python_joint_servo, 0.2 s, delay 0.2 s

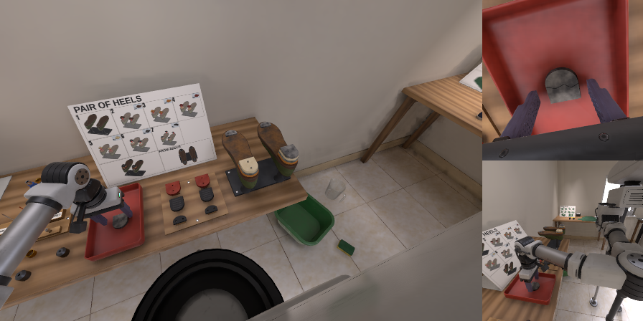R joints -91 85 93 113 96 89 158, 615 257 33, 0 0 -100, 0 100 0, 64. Torso joints 600. Base. Camera 243 -27 608, 60 -23 -76, -35 -94 0
arm.servo_j([-1.589, 1.477, 1.626, 1.971, 1.679, 1.560, 2.757])
arm.gripper.move(0.064)
torso.move(0.600)
base.move(0.000, 0.000, 0.000)

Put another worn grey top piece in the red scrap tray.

arm.servo_j([-1.552, 1.541, 1.499, 2.068, 1.561, 1.652, 2.627])
torso.move(0.602)
